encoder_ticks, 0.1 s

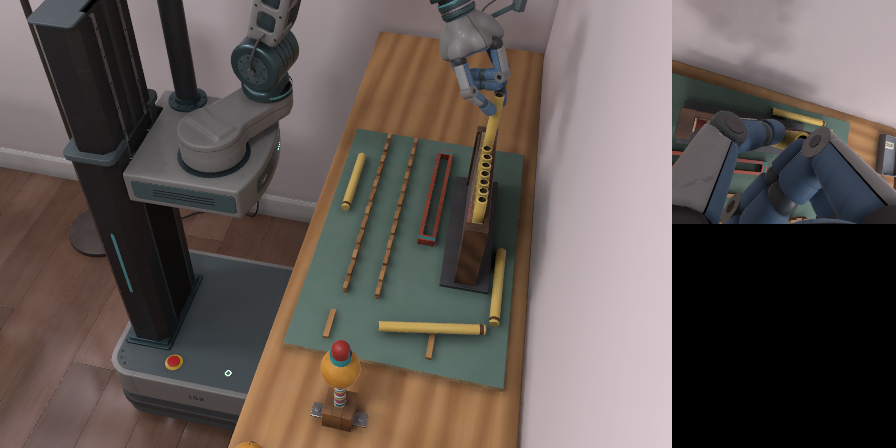R joints -59 70 7 81 21 54 86, 618 -34 1138, 52 -32 -79, -48 -88 3, 12, tips 0 -12 157, -23 0 94, 0 19 158, 17 0 122. Torso joints 535. Base. Camera 552 -1054 1877, -14 67 -73, 98 21 1
1375,2848,2132,2969,2286,2664,3024,12,0,-12,157,-23,0,94,0,19,158,17,0,122,535,0,0,2048

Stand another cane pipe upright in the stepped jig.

1356,2823,2165,2970,2380,2634,3047,0,0,-4,153,-23,0,98,0,6,152,24,0,109,534,0,0,2048
